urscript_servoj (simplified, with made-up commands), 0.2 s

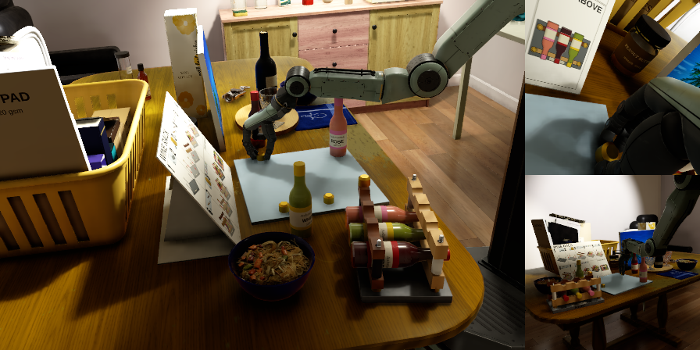R joints 37 34 61 -10 -59 17, 651 -444 30, 0 0 -100, 62 -79 0, 22, tips 20 35 149, 31 75 150, 8 75 150, -14 48 79. Torso joints 624. Base. Camera 1233 747 666, -39 -79 -47, -88 47 -6
servoj([0.6443, 0.5882, 1.0608, -0.1801, -1.0291, 0.3051])
rq_move(207)
set_thumb([0.020, 0.035, 0.149])
set_index([0.031, 0.075, 0.150])
set_middle([0.008, 0.075, 0.150])
set_ring([-0.014, 0.048, 0.079])
set_torso([0.624])
set_base([0.000, 0.000, 0.0000])

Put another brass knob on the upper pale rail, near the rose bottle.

servoj([0.6443, 0.5884, 1.0594, -0.1801, -1.0285, 0.3053])
rq_move(245)
set_thumb([0.021, 0.046, 0.146])
set_index([0.030, 0.070, 0.148])
set_middle([0.008, 0.075, 0.149])
set_ring([-0.014, 0.048, 0.076])
set_base([0.000, 0.000, -0.0001])
